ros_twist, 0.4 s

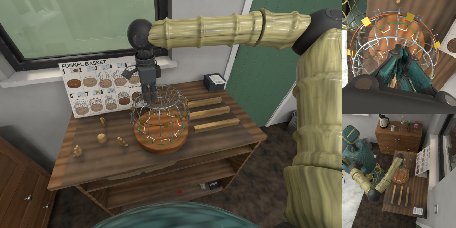R 610 -2 1091, -1 1 -100, 99 10 0, 1. Base. Head -9 44. Camera 131 -13 1459, 71 -11 -70, -16 -99 0

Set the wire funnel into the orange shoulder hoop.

twist: {linear: {x: -0.001, y: 0.000, z: 0.051}, angular: {x: 0.00, y: 0.00, z: 0.01}}
gripper: {position: 0.016}
cmd_vel: {linear: {x: 0.000, y: 0.000}, angular: {z: 0.000}}
head: {pan: 0.00, tilt: 0.00}
